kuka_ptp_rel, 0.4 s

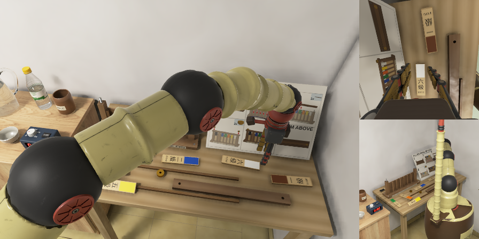R joints 44 54 22 46 0 55 51, 605 -546 862, 3 -2 -100, -100 8 -3, 50. Torso joints 252. Base. Camera 21 -311 1605, 69 10 -72, 15 -99 0

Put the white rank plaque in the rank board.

PTP_REL {A1 0.15, A2 4.96, A3 -2.15, A4 -3.96, A5 -0.06, A6 3.26, A7 0.61}
